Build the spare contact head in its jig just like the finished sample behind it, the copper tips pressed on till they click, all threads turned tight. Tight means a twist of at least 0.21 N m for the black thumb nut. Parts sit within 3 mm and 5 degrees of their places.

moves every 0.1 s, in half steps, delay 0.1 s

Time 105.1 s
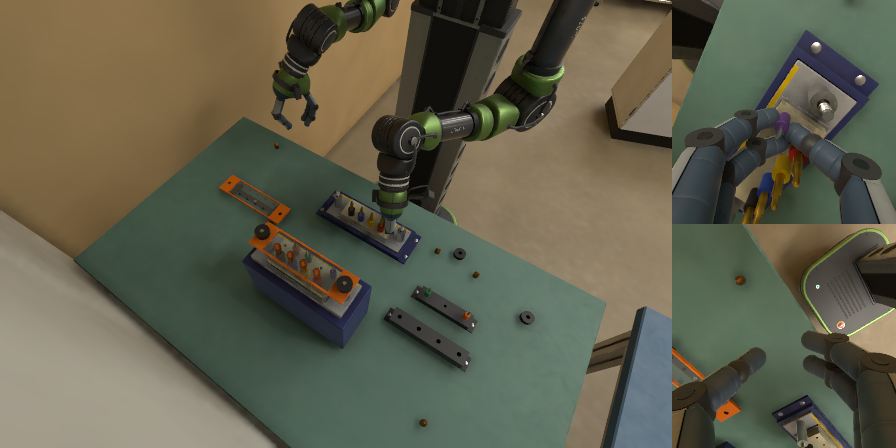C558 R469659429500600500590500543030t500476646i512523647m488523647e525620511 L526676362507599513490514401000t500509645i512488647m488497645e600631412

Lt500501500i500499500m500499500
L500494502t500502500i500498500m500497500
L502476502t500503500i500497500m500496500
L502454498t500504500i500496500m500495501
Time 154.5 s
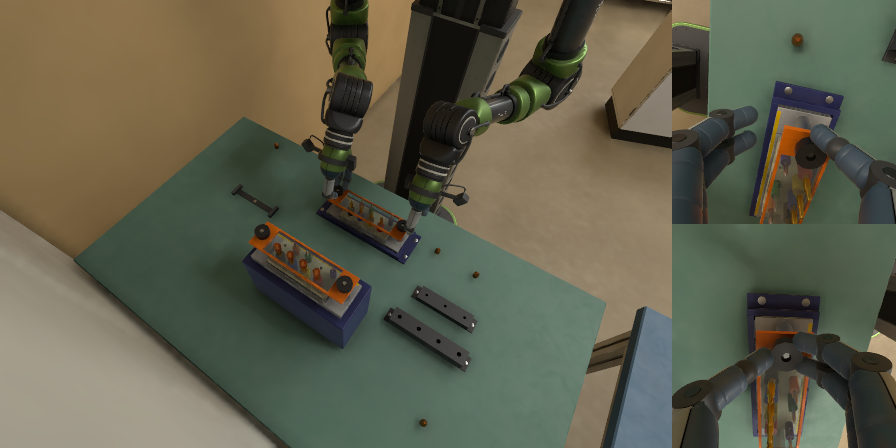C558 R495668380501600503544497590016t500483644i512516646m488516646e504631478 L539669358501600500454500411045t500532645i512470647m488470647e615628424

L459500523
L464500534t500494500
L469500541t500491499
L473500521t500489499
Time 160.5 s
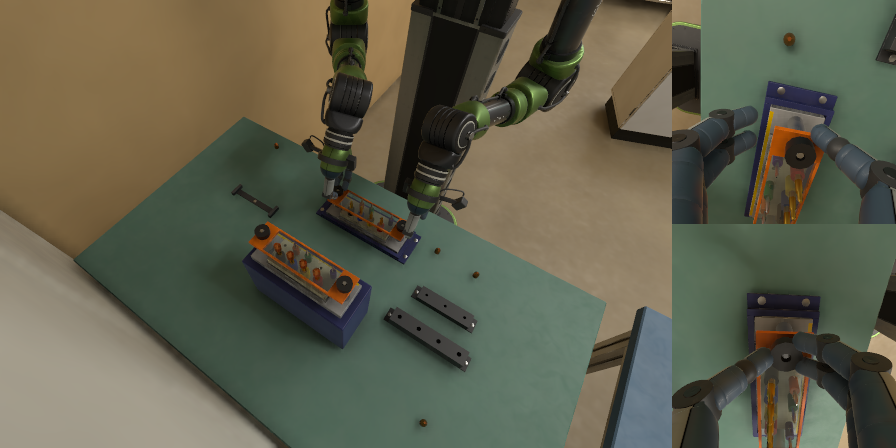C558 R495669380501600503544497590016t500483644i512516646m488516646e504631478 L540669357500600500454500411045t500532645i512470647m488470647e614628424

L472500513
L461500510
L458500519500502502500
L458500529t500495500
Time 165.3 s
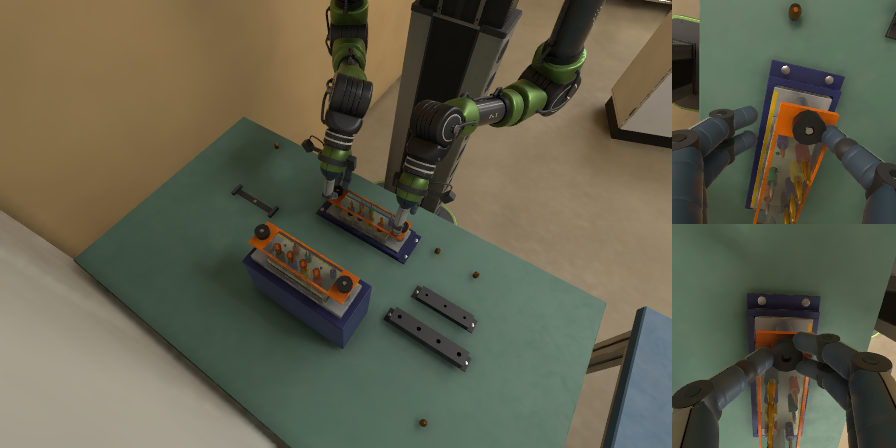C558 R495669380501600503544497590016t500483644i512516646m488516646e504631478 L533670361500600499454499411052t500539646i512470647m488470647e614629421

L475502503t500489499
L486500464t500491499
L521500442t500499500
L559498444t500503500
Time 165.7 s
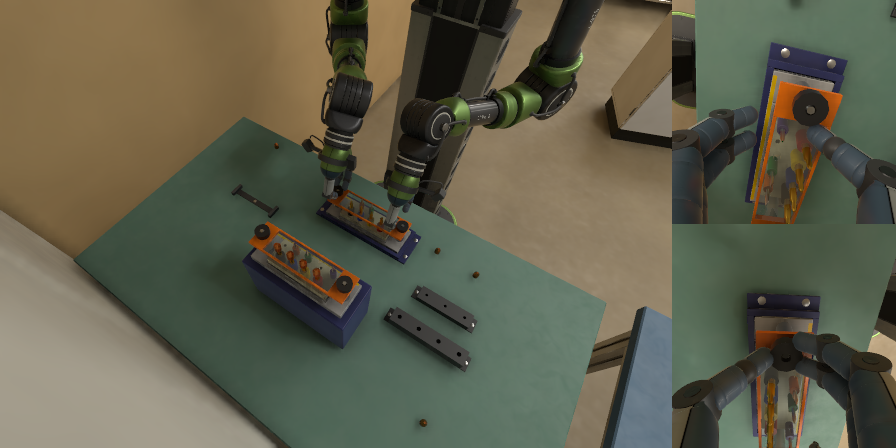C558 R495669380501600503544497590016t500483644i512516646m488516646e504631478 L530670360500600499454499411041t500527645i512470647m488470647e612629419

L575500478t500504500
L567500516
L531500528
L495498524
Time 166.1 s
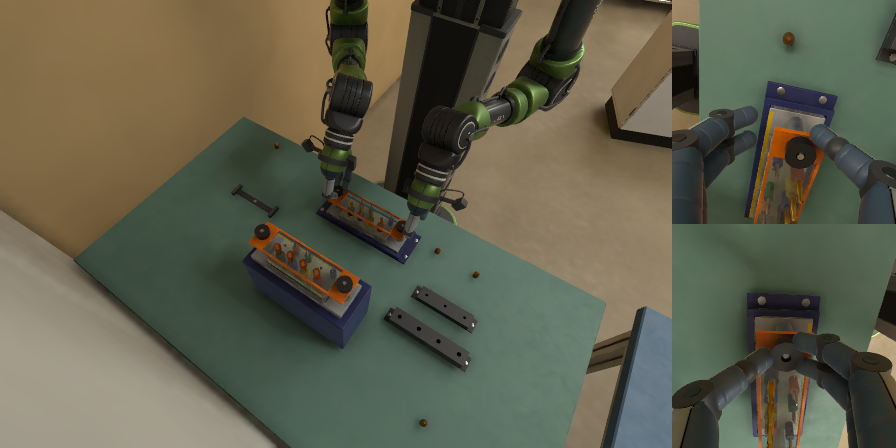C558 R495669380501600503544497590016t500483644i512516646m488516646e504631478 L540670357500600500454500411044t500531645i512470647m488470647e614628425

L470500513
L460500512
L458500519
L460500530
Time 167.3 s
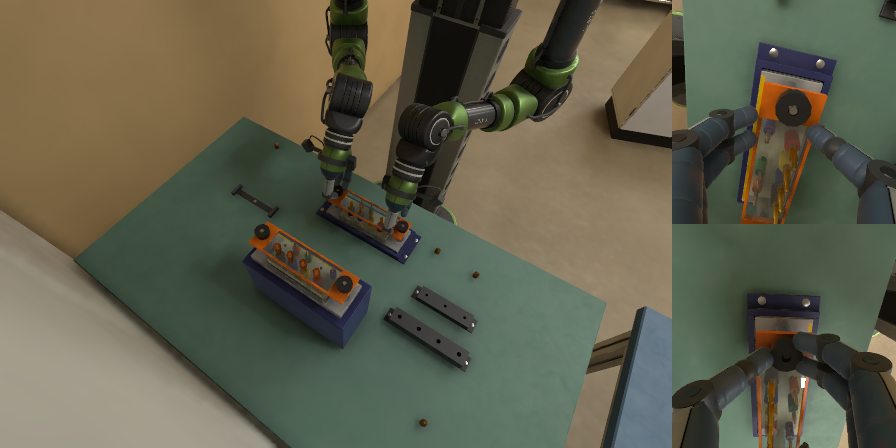C558 R495669380502600503544497590016t500483644i512516646m488516646e504631478 L529670358500600500454500411043t500529645i512470647m488470647e610630418

hold
hold
L536498482
L570498470
L582500487
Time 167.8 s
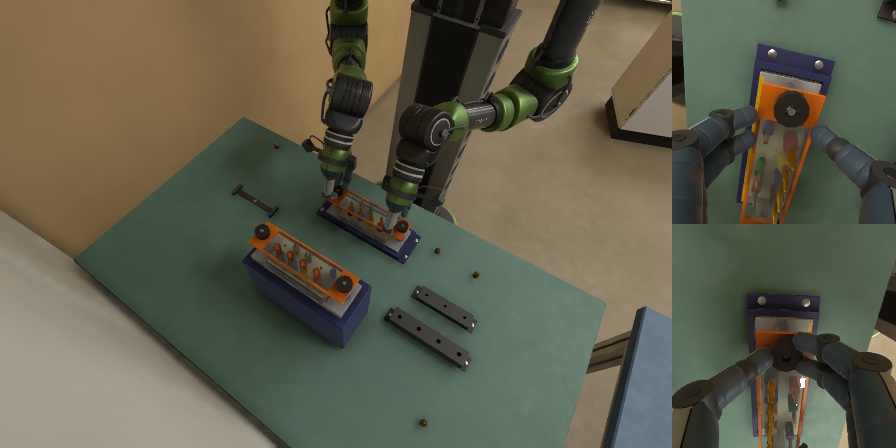C558 R495669380501600503544497590016t500483644i512516646m488516646e504631478 L530670358500600500454500411045t500531645i512470647m488470647e610630418

L568500518
L531500530
L495498524
L470500513
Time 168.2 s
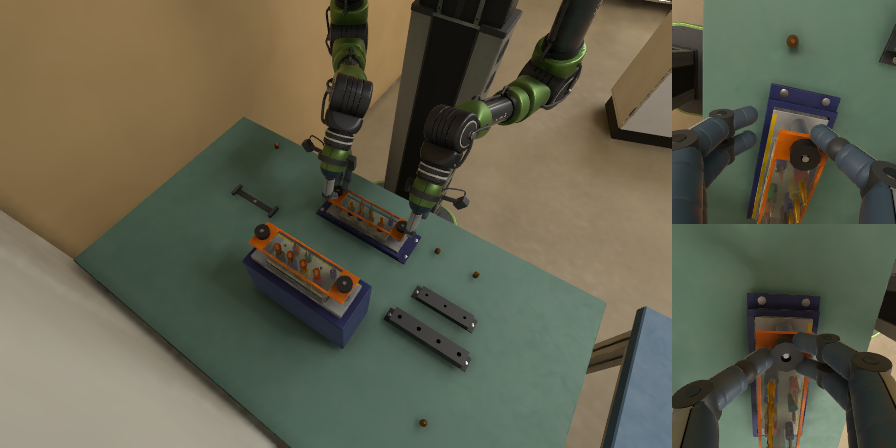C558 R496669380501600503544497590016t500483644i512516646m488516646e504631478 L541670358500600500454500411045t500531645i512470647m488470647e616627426

L461500510
Ri500480492 L458500519
L460500530t500495500
L465500538t500491500
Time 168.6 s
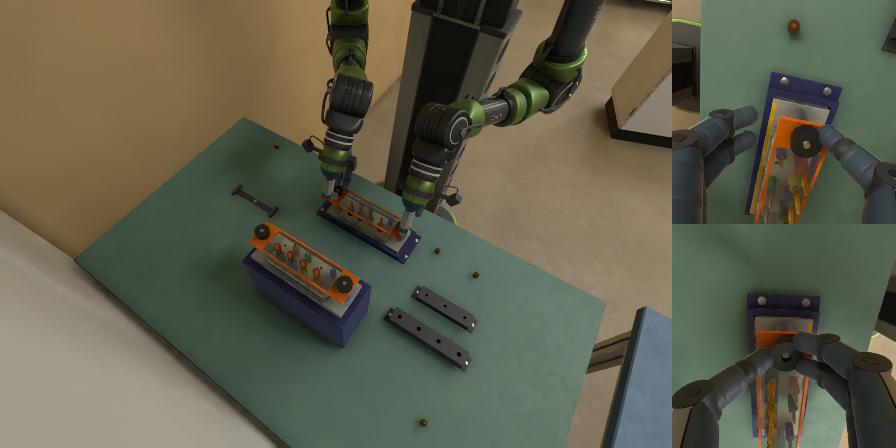C558 R495669380501600503544497590016t500483644i512516646m488516646e504631478 L536670359500600499454499411052t500539646i512470647m488470647e615628422

L472500535t500489499
L475500503t500488499
L486500466t500491499
L521500442t500499500
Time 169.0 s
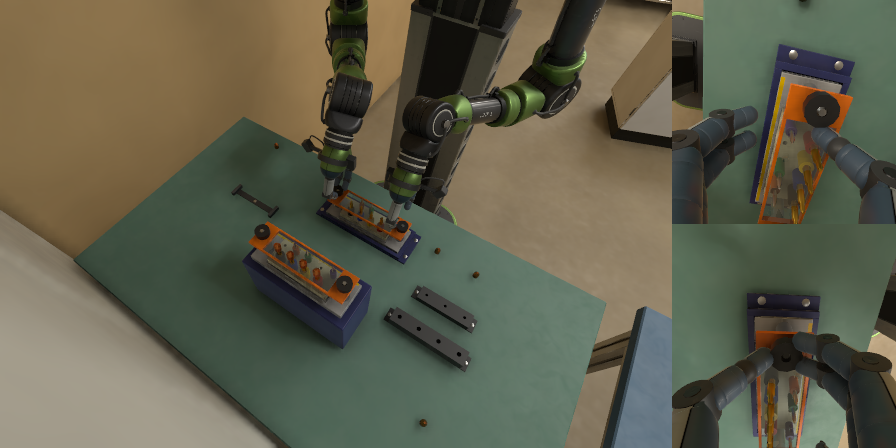C558 R495669380501600503544497590016t500483644i512516646m488516646e504631478 L531670363500600499454499411043t500530645i512470647m488470647e614629419

L559500444t500503500
L575500478t500504500
L567498516
L531498528
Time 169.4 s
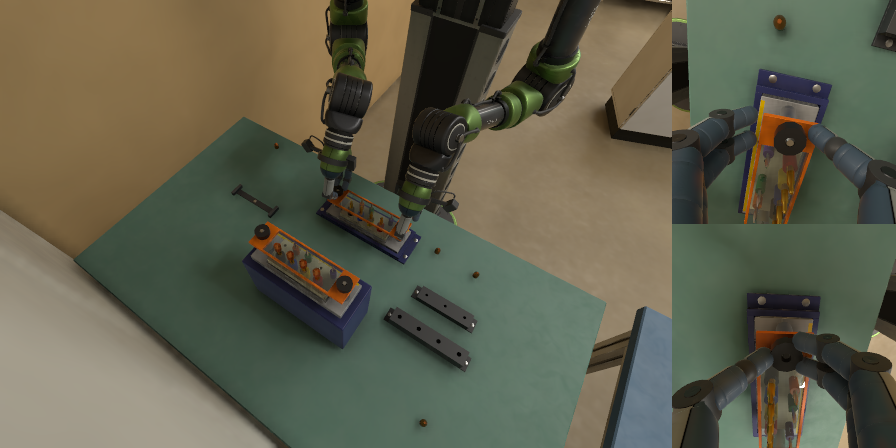C558 R495669380502600503544497590016t500483644i512516646m488516646e504631478 L537670355500600500454500411043t500530645i512470647m488470647e612629423

L495498524
L470500513
L460500512
L456500519
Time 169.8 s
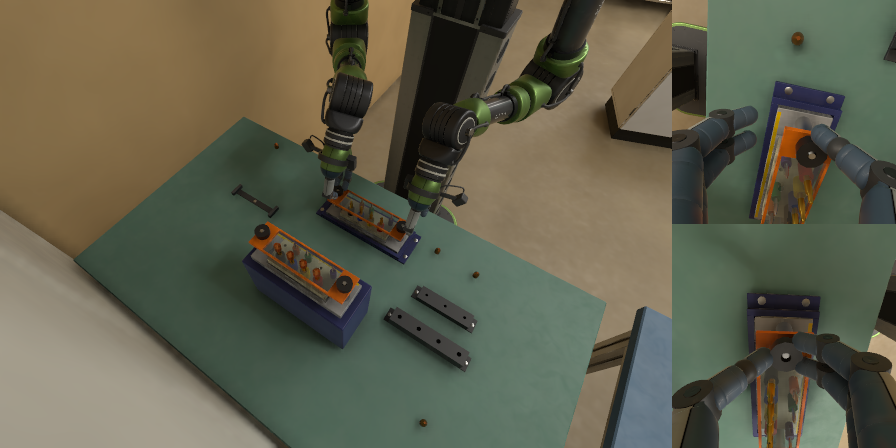C558 R496669380501600503544497590016t500483644i512516646m488516646e504631478 L540670358501600499454499411045t500532645i512470647m488470647e616628425

L454498529
L459498540t500493500
L463500538t500489499
L473500505t500488499
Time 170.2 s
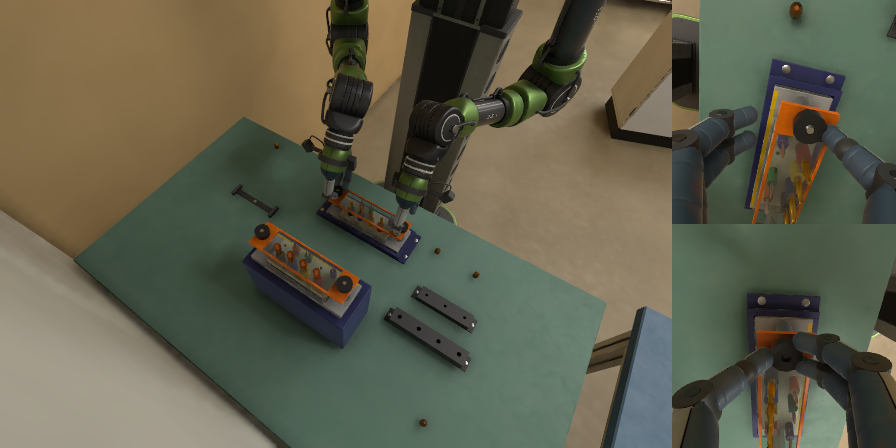C558 R495669380501600503544497590016t500483644i512516646m488516646e504631478 L533670361500600499455499411052t500539646i512470647m488470647e614629421

L482500468
L500498448t500499500
L520498448t500503500
L524498467
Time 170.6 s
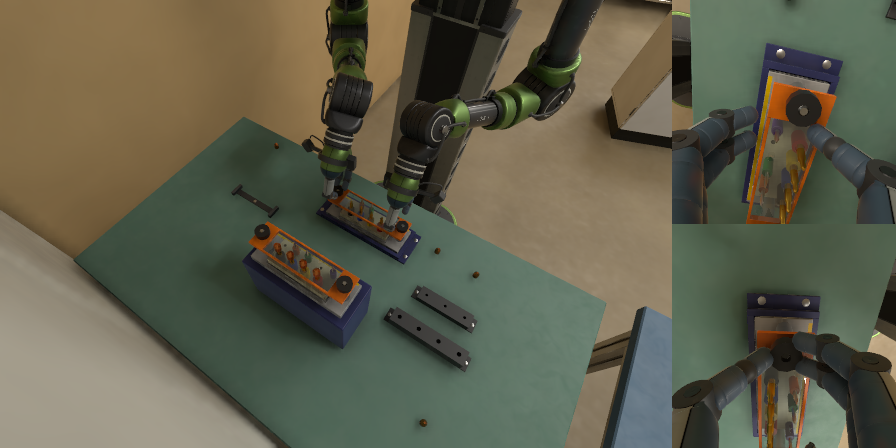C558 R495669380501600503544497590016t500483644i512516646m488516646e504631478 L530670359500600500454500411041t500528645i512470647m488470647e610630419

hold
hold
hold
hold
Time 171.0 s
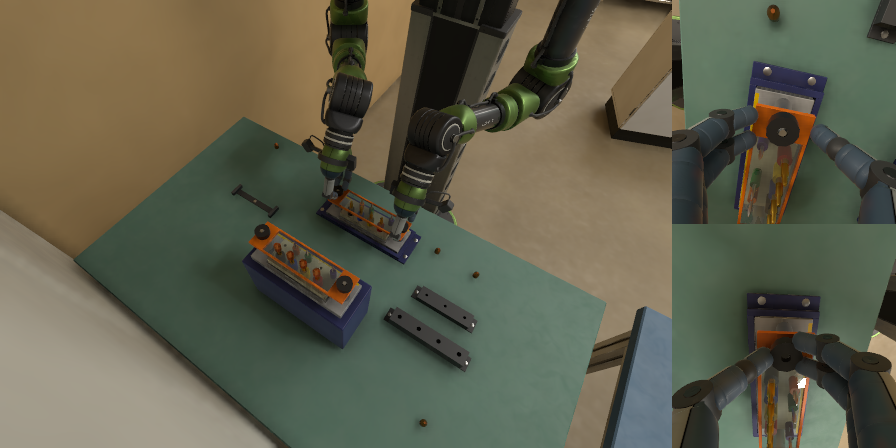C558 R495669380501600503544497590016t500483644i512515646m488516646e504631478 L533670355500600500454500411045t500531645i512470647m488470647e610630420

L502498500500484500500t500496500i500505500m500504500
L502498500500468500500t500495500i500506500m500505500
L502500500500444500500m500505500
L502500500500426500500t500499500i500501500m500501500
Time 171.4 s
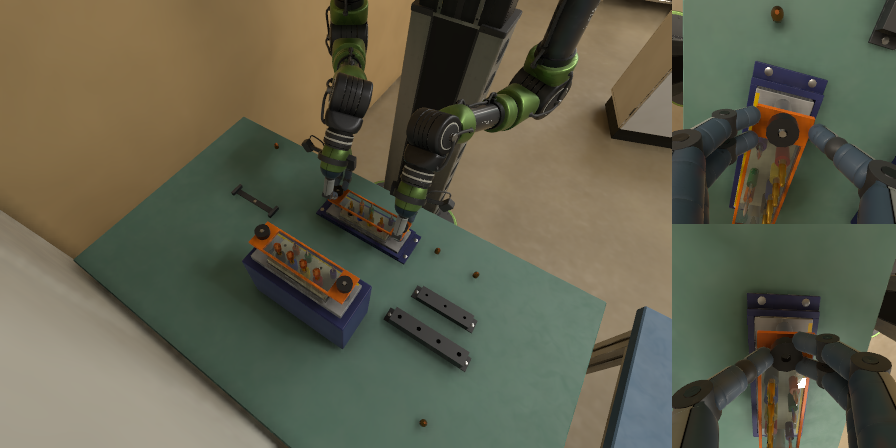C558 R495669380501600503544497590016t500483644i512516646m488516646e504631478 L533670355500600500460500408039t500529645i512473647m488472647e609630419

L502500500500414500500t500495499i500505499m500504499
L500498500500408500500t500498500i500501500m500502500
L500498500500406500500t500496499i500504499m500504499
L500498500498410500500t500500501i500499500m500501501
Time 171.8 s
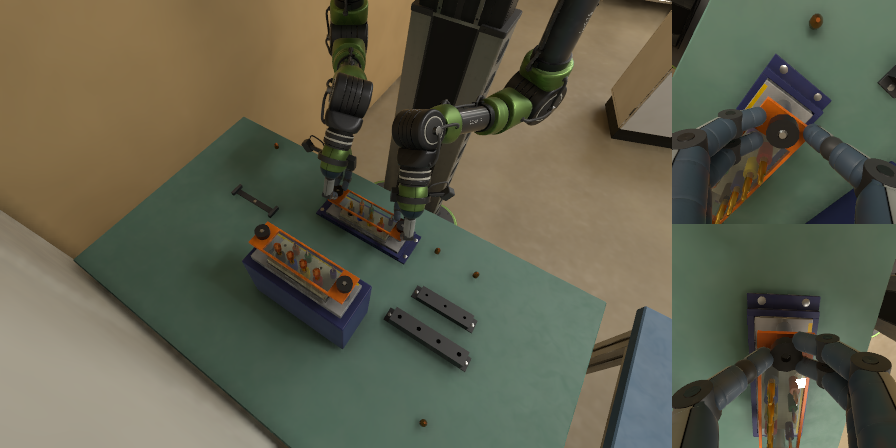C558 R495669380501600503544497590016t500483644i512516646m488516646e504631478 L533670355500600500504500400031t500524645i512477647m488476646e605631415

L502498500498436498500
L502498500500464498500
hold
L502500500500496500500
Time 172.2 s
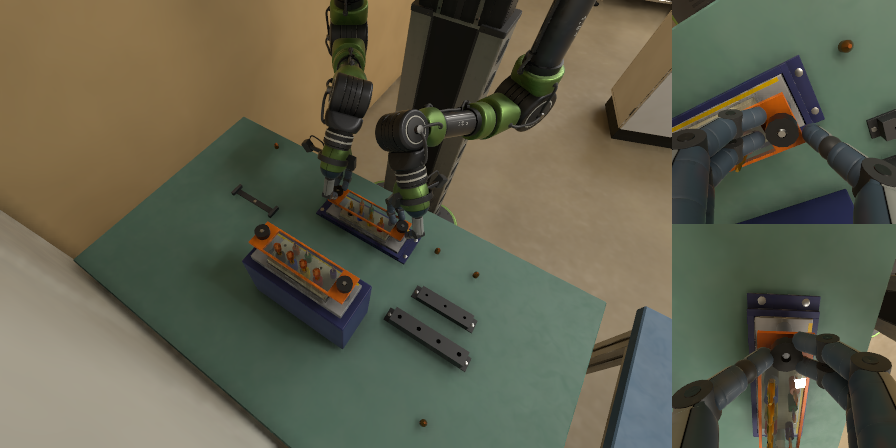C558 R495669380501600503544497590016t500483644i512516646m488516646e504631478 L533670354500600499543500410031t500524646i512477646m488477647e599631412

hold
hold
hold
Lt500494499i500505500m500506499
hold
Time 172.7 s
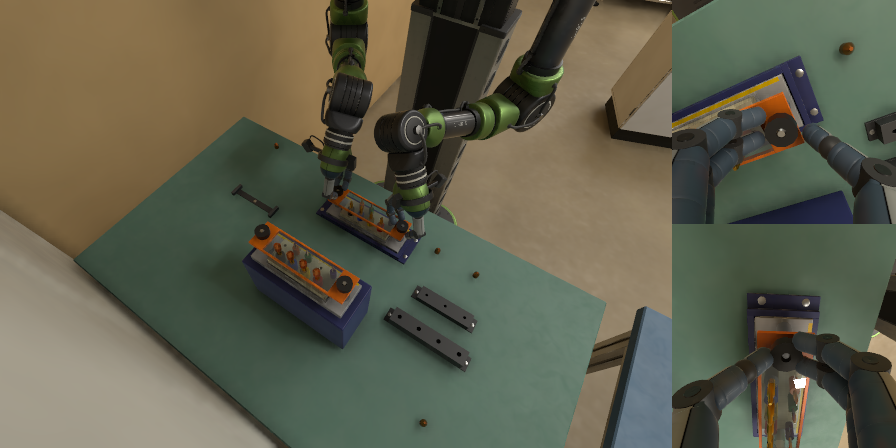C558 R495669380501600503544497590016t500483644i512516646m488516646e504631478 L533670354500600499545500411031t500524646i512477646m488477647e599631411

Lt500494500m500506500
Lt500496500i500505500m500501500
Lt500501500i500505500
Lt500499500i500501500m500502500
Lt500490496i500506497m500509497
Lt500481492i500512495m500515495
Lt500478490i500515494m500517493
Li500515494m500517493
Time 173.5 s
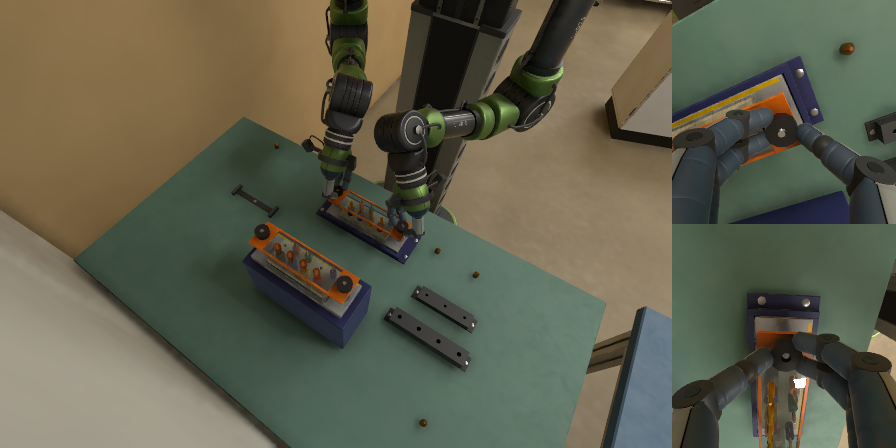C558 R495669380501600503544497590016t500483644i512516646m488516646e504631478 L533670354500600500545500411018t500517645i512483646m488482647e599631411

L500498502500514500500t500478490i500517493m500519492
L500498502500538500500
L500498502500562500500
L500498502500574500500
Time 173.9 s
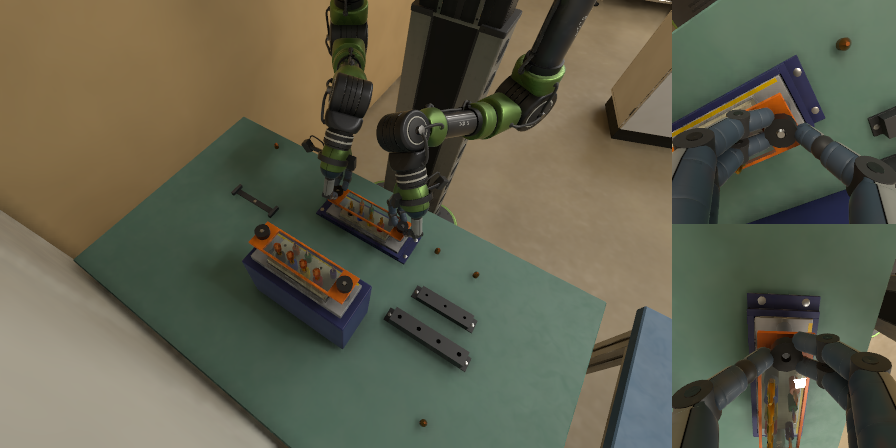C558 R495669380501600503544497590016t500483644i512516646m488516646e504631478 L533670354500600500534500406017t500517644i512483646m488482646e600631412

L500498502500580500500
L500498502500582500500
L500498502498572502500
L500498502498556502500
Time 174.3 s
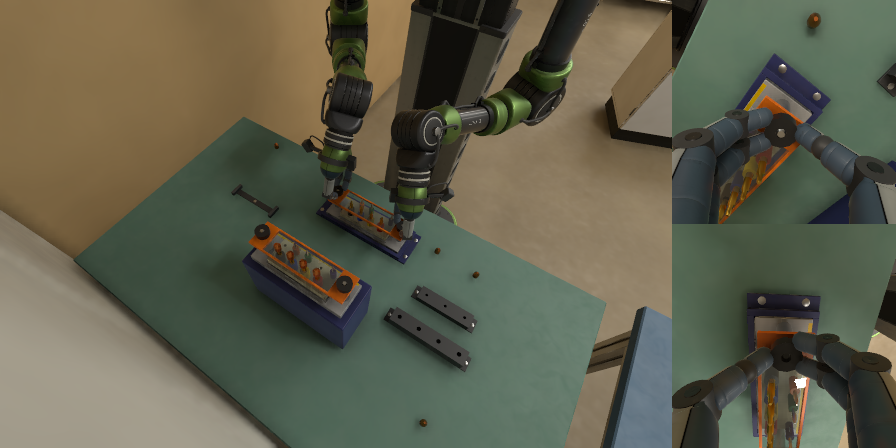C558 R495669380502600503544497590016t500483644i512515646m488516646e504631478 L532670354500600500486500401017t500517644i512482646m488485646e607630416

L502498502498542502500i500520492m500515494
L504498500500534500500
L504498500500530500500
L504498500500528500500i500521492m500512495
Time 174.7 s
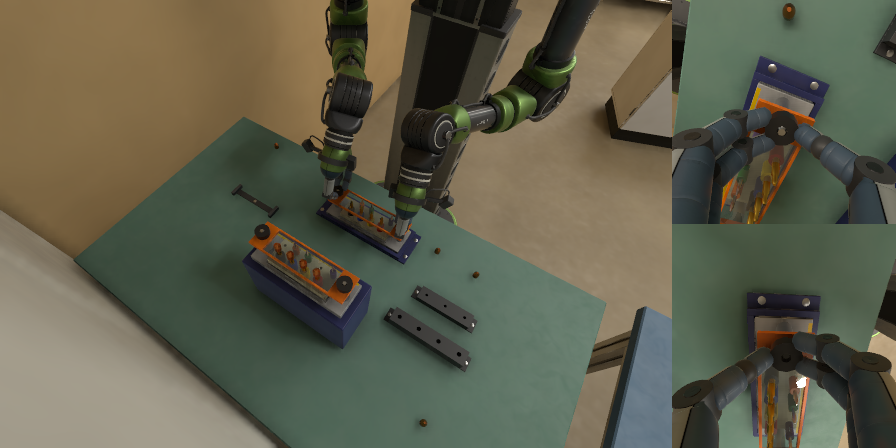C558 R496669380502600503544497590016t500483644i512515646m488516646e504631478 L532670354500600500467500405016t500517644i512481646m488486645e608630418

L504498500500528500500
L504498500500528500500
L504498500498528500500
L504498500498528500500
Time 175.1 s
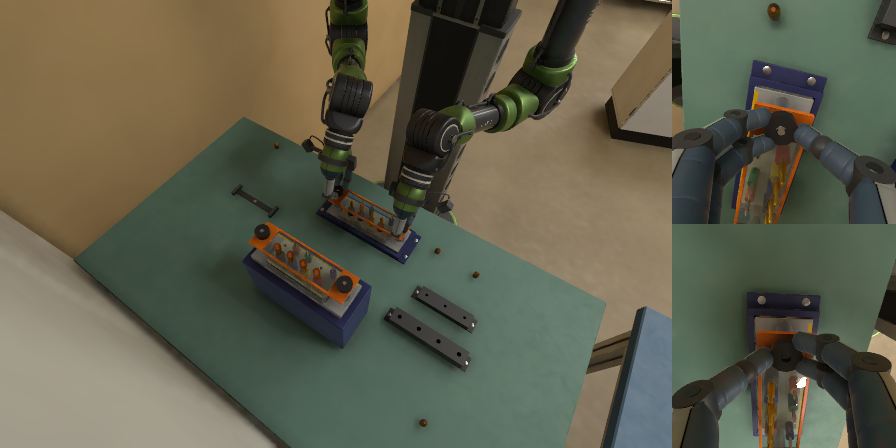C558 R496669380502600503544497590016t500483644i512515646m488516646e504631478 L532670354500600500454500411016t500516644i512481646m488486645e609630419

L504498500500530500500
L504498500500530500500
L504498500500524500500
L504498500500516500500
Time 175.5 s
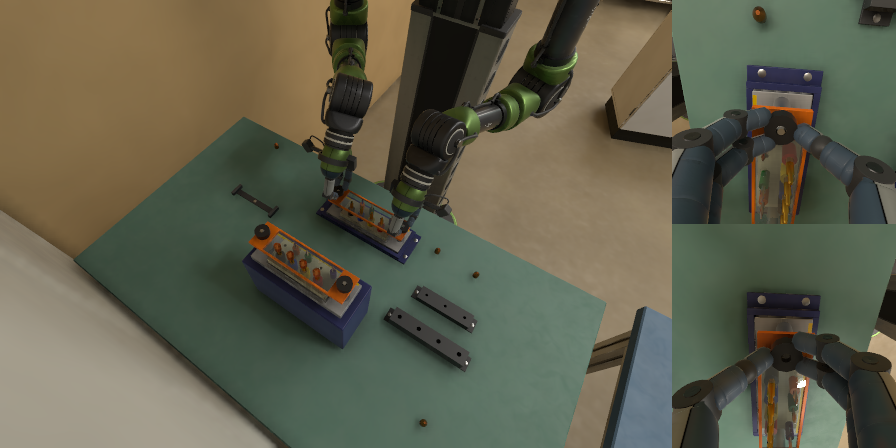C558 R496669380502600503544497590016t500483644i512515646m488516646e504631478 L532670355500600500441500419016t500516644i512481646m488487645e610630421

R502498502 L502500502500500500500
hold
hold
Li500522491m500511496
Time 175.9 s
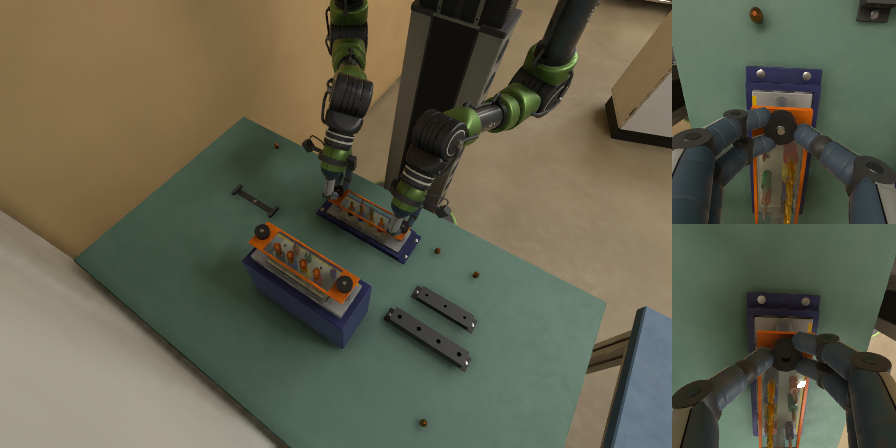C558 R496668380502600503544497590016t500483644i512515646m488516646e504631478 L532670355500600500440500420016t500516644i512481646m488487645e610630421

hold
Rt500519492i500482492m500483493
Rt500509497i500492497m500492497
Rt500499500i500501500m500501500
R502500500t500498500i500502500m500502500
Rt500497500i500503500m500503500
Rt500497500i500503500m500503500
Rt500491500i500511500m500510500
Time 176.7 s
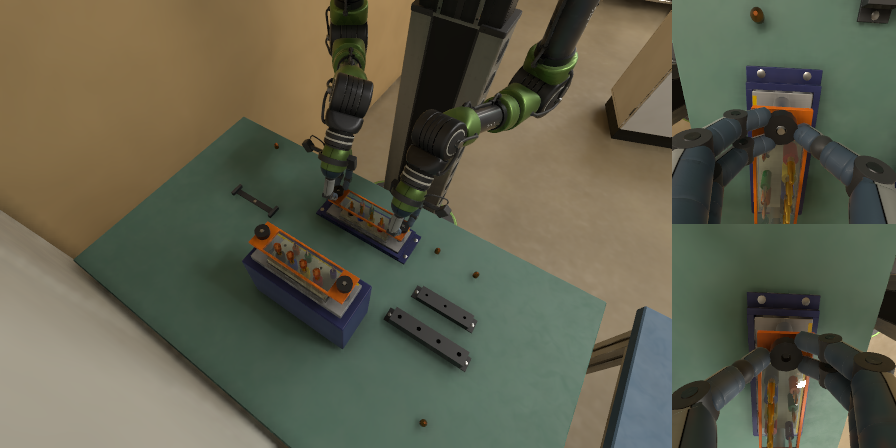C558 R496668380502600503544497590021t500480645i512518646m488518646e504631478 L532670355500600500440500420016t500516644i512481646m488487645e610630421

Rt500490501i500515500m500513500
Ri500511500m500510500
Ri500504500m500505500
Rt500498500m500501500
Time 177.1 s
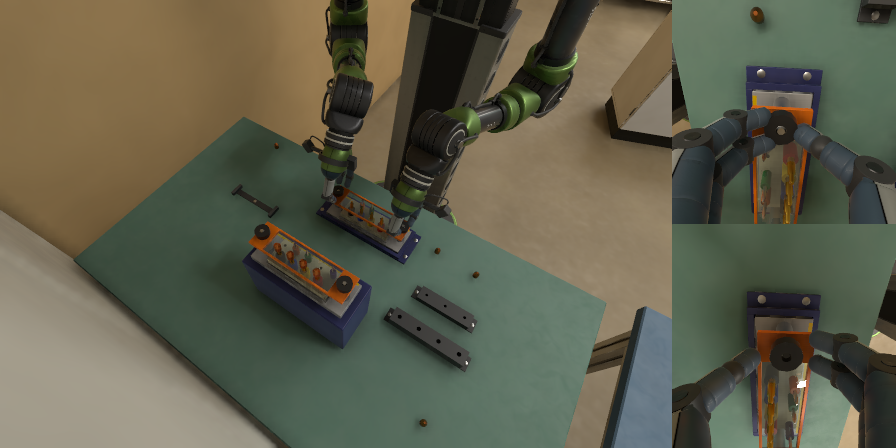C558 R496669380502600503544497590043t500470646i512531647m488530646e504631478 L532670355500600500440500420016t500516644i512481646m488487645e610630421

R516498500498500502500 L502502500
R537500496494500503500 L502506500
R551500510 Li500523490m500510496
R553500530
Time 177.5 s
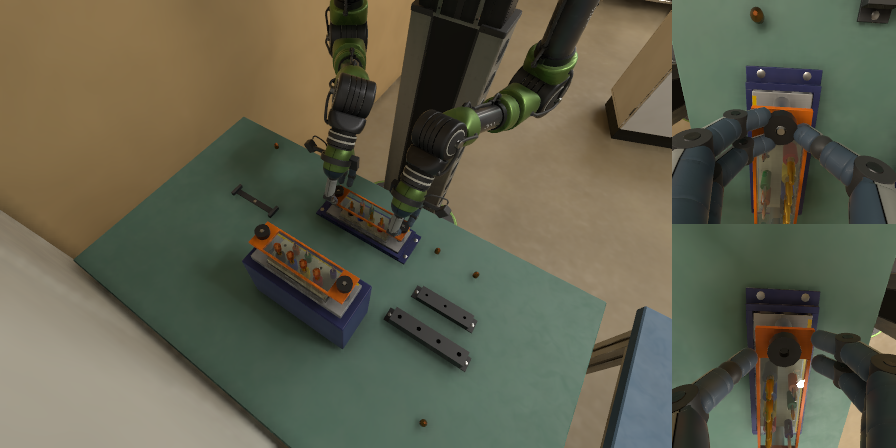C558 R498669379501600502544498590045t500469646i512531647m488531646e503631478 L532670355500600500440500420015t500516644i512481646m488487645e610630421

R532500536
R501500526
R476500515
R463500510
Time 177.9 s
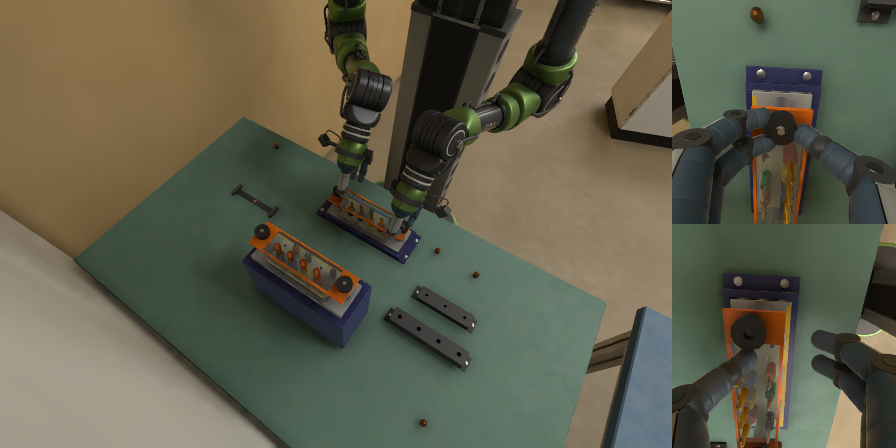C558 R503669384500600500544500590045t500468646i512531647m488531646e502631484 L532670355500600500440500420015t500516644i512481646m488487645e610630421

R458500515
R459502525
R464502534t500507499
R469502539t500510499
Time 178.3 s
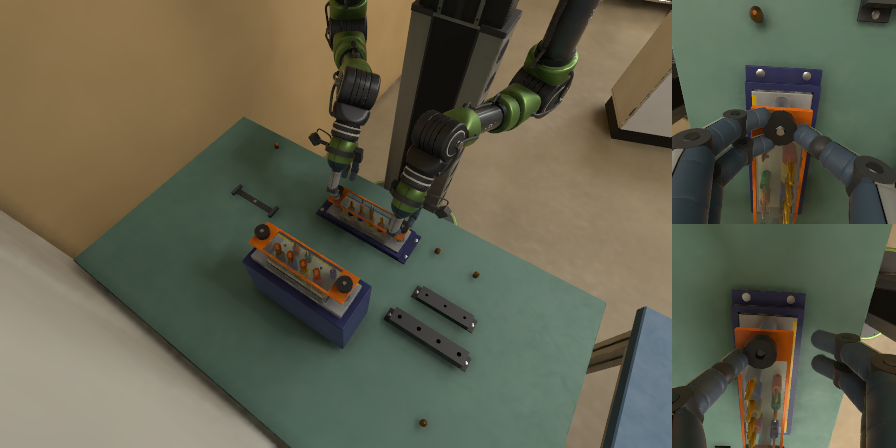C558 R498668385500600500544500590053t500461646i512531647m488531646e503630485 L532670354500600500440500420015t500516644i512481646m488486645e610630421

R474500515t500512498
R478500477t500510498
R510498447t500505499
R551500437t500498501
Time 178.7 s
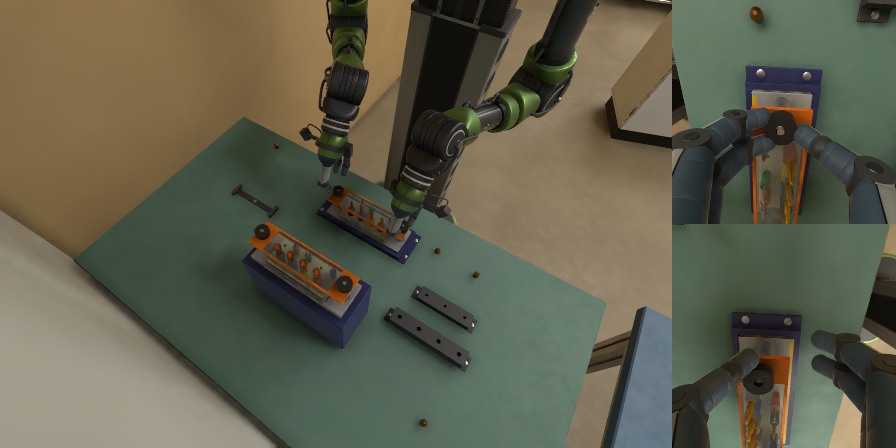C558 R493669387500600500544500590042t500471645i512531647m488531646e504630488 L532670355500600500440500420015t500516644i512481646m488487645e610630421

R574500466t500496501
R572500506
R541498529
R505498527
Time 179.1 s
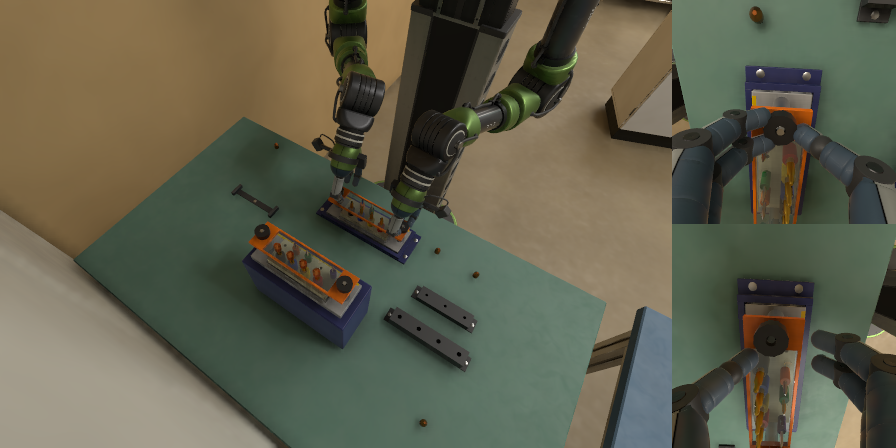C558 R502669381500600500544500590044t500469645i512531647m488531646e503631481 L532670354500600500440500420015t500516644i512481646m488486645e610630421

R478498516
R465500510
R458502513
R459502525
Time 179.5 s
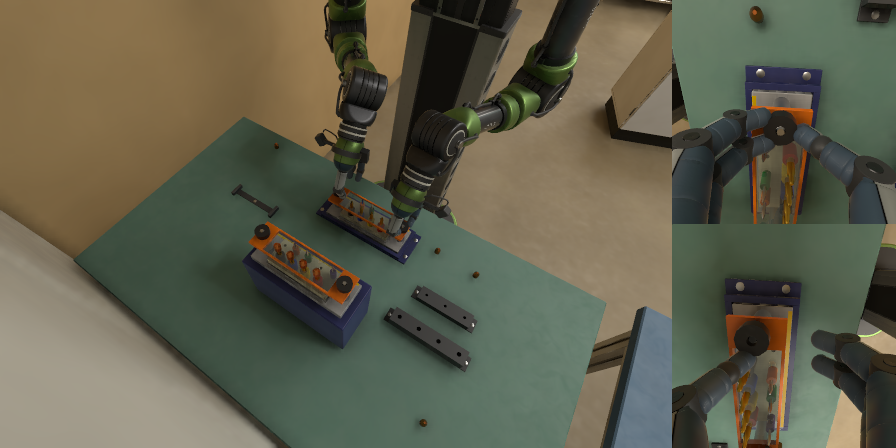C558 R502668384501600499544500590048t500466646i512531647m488531646e502631484 L532670354500600500440500420015t500516644i512481646m488486645e610630421

R462502536t500507499
R469502541t500510499 Lt500480491i500524489
R474500515t500511499
R479500475t500510499
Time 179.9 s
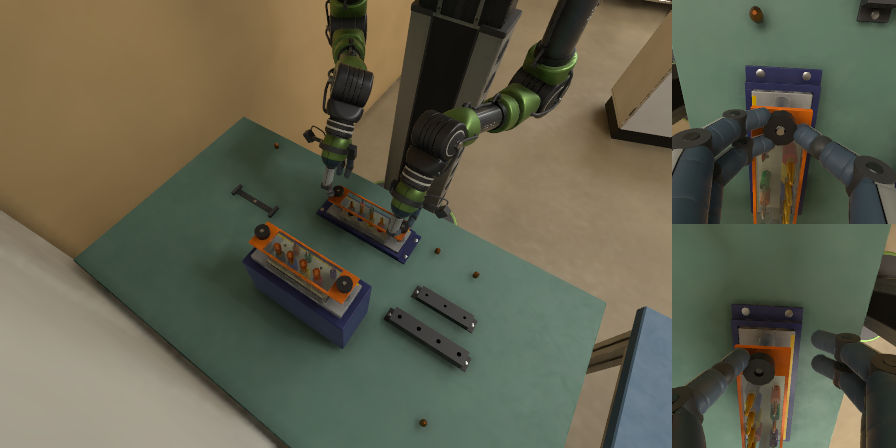C558 R495669388500600500544500590050t500463646i512531647m488531646e504630488 L532670354500600500440500420015t500516644i512481646m488486645e610630421

R510498447t500505499
R551500439t500499500
R574500468t500496501
R572500506
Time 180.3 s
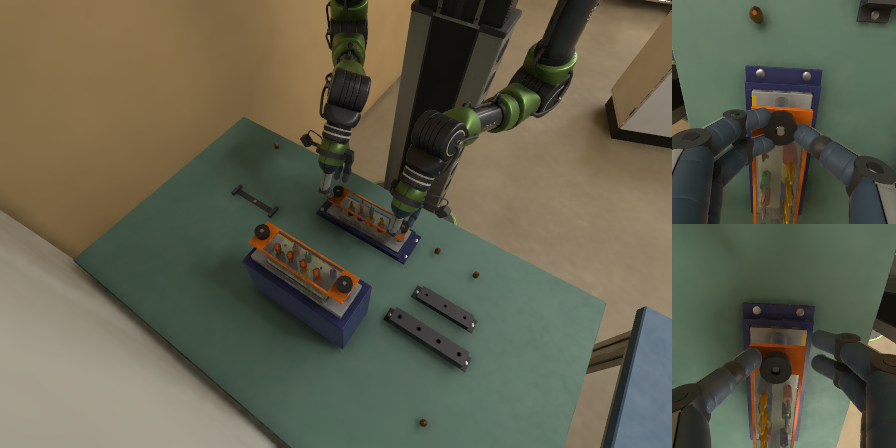C558 R496669382500600500544500590042t500472645i512531647m488531646e504631482 L532670354500600500440500420015t500516644i512481646m488487645e610630421

R541500527
R505498527t500499500
R478498516
R465500510
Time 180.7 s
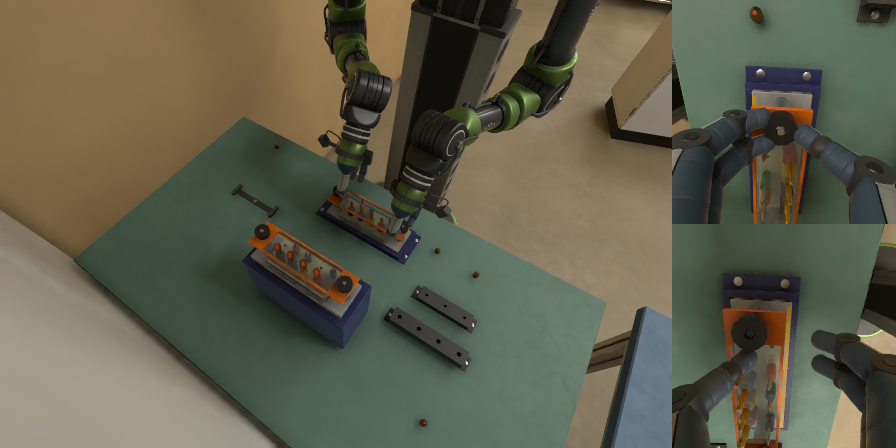C558 R503669384500600500544500590045t500468646i512531647m488531646e502631484 L532670354500600500440500420015t500516644i512481646m488487645e610630421

R458500513
R459502525t500503499
R462502536t500507499
R469502541t500510499
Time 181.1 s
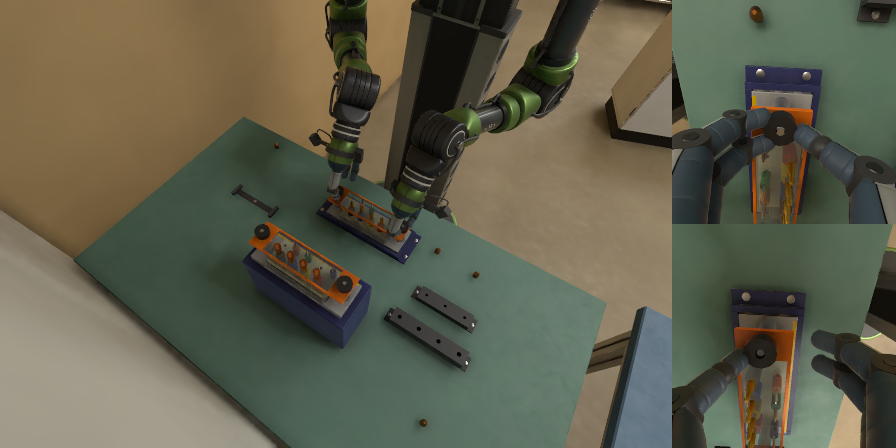C558 R498669384500600500544500590053t500461646i512531647m488531646e503630485 L532670354500600500440500420015t500516644i512481646m488486645e610630421

R474500515t500512499
R479500475t500510498
R510498447t500505499
R551500437t500498500
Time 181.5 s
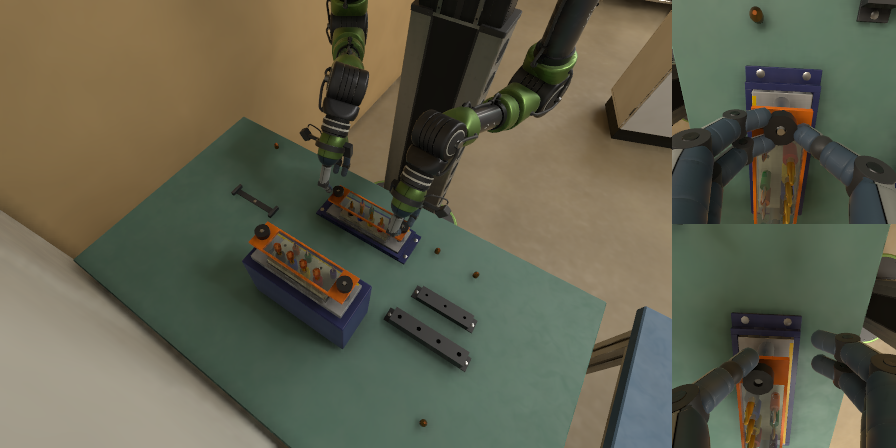C558 R493669387500600500544500590042t500471645i512531647m488531646e504630488 L532670355500600500440500420015t500516644i512481646m488487645e610630421

R574500466
R572498506t500496501
R541498529
R505498527
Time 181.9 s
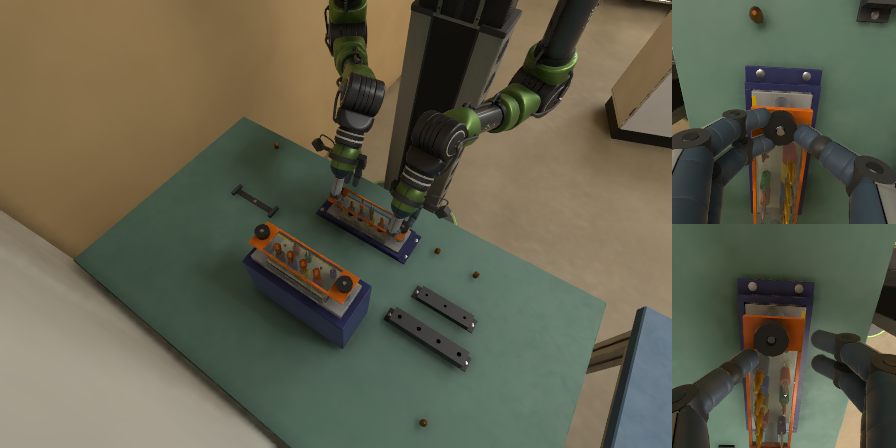C558 R502669381500600500544500590044t500469645i512531647m488531646e503631481 L532670354500600500440500420015t500516644i512481646m488486645e610630421

R478500516 Lm500509497
R463500510
R458502515
R459502525t500503499
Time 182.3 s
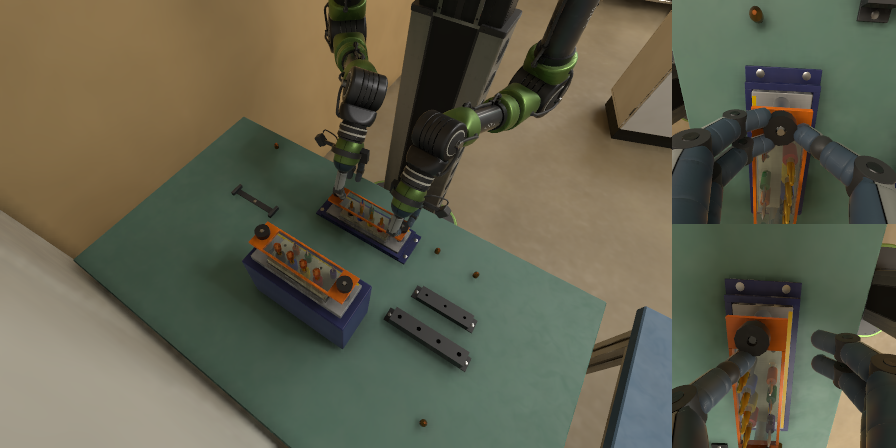C558 R502669384500600499544500590048t500465646i512531647m488531646e502630484 L532670354500600500440500420015t500516644i512481646m488486645e610630421

R464502536t500507499
R469502541t500510499
R474500515t500512499
R479500475t500510499
